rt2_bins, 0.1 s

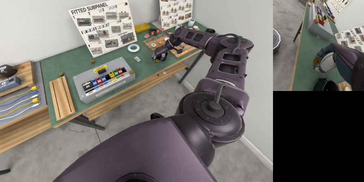R 459 -410 907, 0 0 -100, 47 88 0, 19, tips 13 22 104, 18 54 106, 3 54 105, -11 47 102, -24 49 92. Base. Camera 107 -36 1380, 41 -23 -88, -50 -87 0

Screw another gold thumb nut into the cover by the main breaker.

0 128 136 144 128 128 130 243 128 128 128 128 128 128 128 128 128 128 128 128 128 128 128 128 128 128
